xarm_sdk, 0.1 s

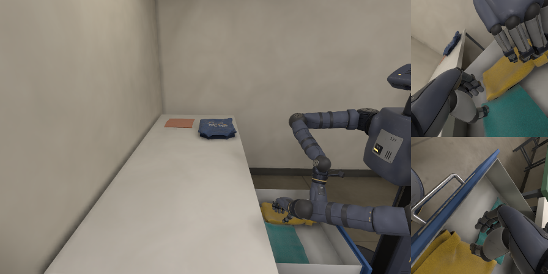R 400 41 774, 19 -26 -95, 3 97 -26, 30, tips 15 24 124, 21 69 126, 4 70 125, -12 70 121, -28 72 109. L 548 80 773, 15 -26 -95, 4 97 -26, 30, tips 15 -25 125, 21 -70 125, 4 -69 125, -13 -70 122, -28 -72 110. Base. Camera 899 899 1487, 0 -93 -38, -100 0 0
right.set_servo_cartesian([400.1, 41.4, 774.3, -164.7, 10.9, -179.1])
right.set_gripper_position(267)
right.move_thumb(14.7, 24.2, 124.2)
right.move_index(21.2, 69.1, 125.5)
right.move_middle(3.9, 69.7, 125.5)
right.move_ring(-12.4, 69.6, 121.5)
right.move_little(-27.8, 71.6, 109.2)
left.set_servo_cartesian([548.3, 79.6, 773.0, -164.9, 8.9, -179.7])
left.set_gripper_position(262)
left.move_thumb(14.9, -24.8, 124.6)
left.move_index(20.9, -69.5, 125.5)
left.move_middle(4.0, -69.1, 125.4)
left.move_ring(-12.7, -69.7, 121.9)
left.move_little(-27.6, -72.0, 109.5)
base.move(0.0, 0.0, 0.0)

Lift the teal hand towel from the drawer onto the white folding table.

right.set_servo_cartesian([414.9, 44.7, 785.1, -169.0, 12.2, -179.4])
right.set_gripper_position(265)
right.move_thumb(14.9, 24.2, 124.2)
right.move_index(21.2, 69.2, 125.5)
right.move_middle(3.9, 69.8, 125.5)
right.move_ring(-12.4, 69.7, 121.5)
right.move_little(-27.8, 71.8, 109.2)
left.set_servo_cartesian([539.2, 107.9, 785.0, -169.1, 10.4, -179.9])
left.set_gripper_position(259)
left.move_thumb(14.5, -24.7, 124.6)
left.move_index(20.9, -69.6, 125.5)
left.move_middle(4.0, -69.2, 125.3)
left.move_ring(-12.7, -69.4, 121.8)
left.move_little(-27.6, -72.1, 109.5)
